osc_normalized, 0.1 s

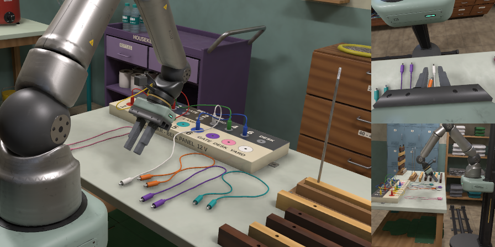R 367 114 94, -64 -1 -77, 0 100 -1, 25. Camera -323 -643 573, 70 60 -37, 67 -74 6

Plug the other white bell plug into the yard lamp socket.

[-0.025, -0.006, -0.084, -0.009, 0.071, -0.010, 0.55]
